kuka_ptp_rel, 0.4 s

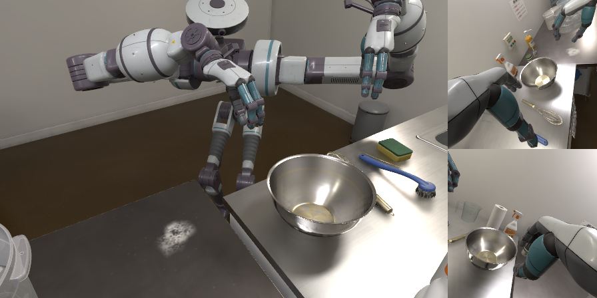R joints 138 22 -75 108 63 -60 56, 693 232 256, 24 35 -91, 68 60 41, 49, tips 22 23 153, 30 92 155, 6 92 154. L joints -40 87 126 117 97 -101 25, 483 522 297, 0 0 -100, -100 0 0, 119, tips 21 14 152, 30 -130 154, 6 -130 154. Torso joints 288. Camera 1346 365 616, -79 -25 -56, -27 96 -4

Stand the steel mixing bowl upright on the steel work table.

R: PTP_REL {A1 -7.63, A2 0.30, A3 -1.17, A4 -0.82, A5 -2.48, A6 16.50, A7 -12.66}
R: GRIP(46.7)
R: SET_thumb({thumb_x 0.0, thumb_y 0.2, thumb_z 0.0})
R: SET_index({index_x 0.0, index_y -0.2, index_z -1.0})
R: SET_middle({middle_x 0.0, middle_y 0.7, middle_z -0.2})
L: PTP_REL {A1 -0.25, A2 -0.33, A3 -0.31, A4 0.25, A5 -0.02, A6 0.46, A7 -0.06}
SET_torso({t1 3.2})
